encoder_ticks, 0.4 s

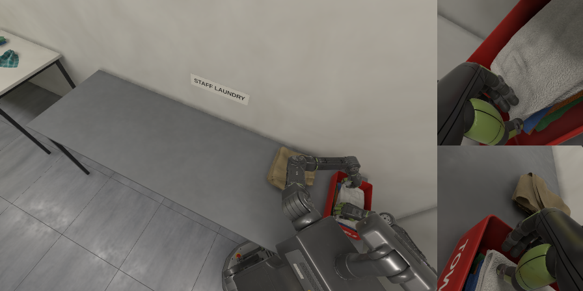R joints 77 8 -101 72 125 -51 -81, 410 121 85, 2 17 -98, -58 81 13, 17, tips 15 31 124, 21 63 125, 4 63 125, -12 62 122, -28 63 109. L joints 52 41 -50 78 67 -65 -29, 580 249 86, 3 17 -98, -63 77 11, 17, tips 15 -31 124, 21 -64 126, 4 -62 125, -13 -62 122, -28 -63 110. Torso joints 464. Base. Camera -389 146 1215, 28 48 -83, 91 -42 7
2927,2134,900,2873,3475,1464,1121,17,15,31,124,21,63,125,4,63,125,-12,62,122,-28,63,109,2636,2510,1480,2933,2812,1313,1715,17,15,-31,124,21,-64,126,4,-62,125,-13,-62,122,-28,-63,110,464,0,0,2048

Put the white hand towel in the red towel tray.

2929,2134,900,2875,3475,1464,1125,19,15,29,124,21,64,126,4,64,125,-13,64,121,-27,66,109,2638,2512,1481,2934,2814,1310,1715,19,15,-30,124,21,-64,126,4,-64,125,-13,-64,121,-27,-66,110,464,0,0,2048
